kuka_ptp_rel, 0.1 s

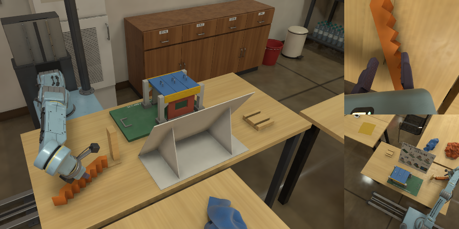R joints 4 66 -17 29 -15 136 4, 711 -24 72, -27 40 -88, 90 43 -8, 46. Torso joints 379. Base. Camera 1395 -99 809, -68 41 -60, 50 86 2

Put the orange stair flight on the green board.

PTP_REL {A1 -0.67, A2 -0.80, A3 -0.13, A4 3.25, A5 2.06, A6 -3.47, A7 1.14}
